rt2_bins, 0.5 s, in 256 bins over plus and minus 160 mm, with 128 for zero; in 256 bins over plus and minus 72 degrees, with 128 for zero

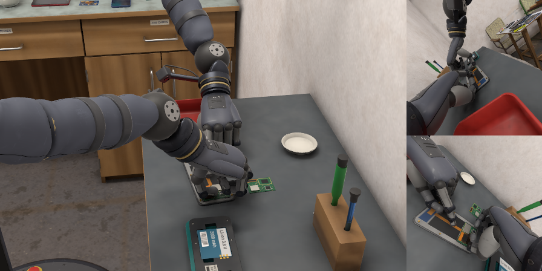R 491 -151 884, 4 1 -100, 95 32 4, 7, tips 18 31 106, 18 63 108, 6 43 74, -10 40 66, -21 39 60. L 467 -37 867, 5 -35 -93, -14 92 -36, 0, tips 32 -78 95, 29 -112 121, 5 -41 64, -10 -38 59, -22 -37 55. Base. Camera 509 -868 1489, -6 83 -56, 100 7 -1

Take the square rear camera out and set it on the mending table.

0 128 128 127 128 128 128 251 128 132 128 129 124 128 128 128 128 128 128 128 128 128 128 128 128 128 128 128 128 255 128 128 128 128 130 128 128 128 128 128 128 128 128 128 128 128 128 128
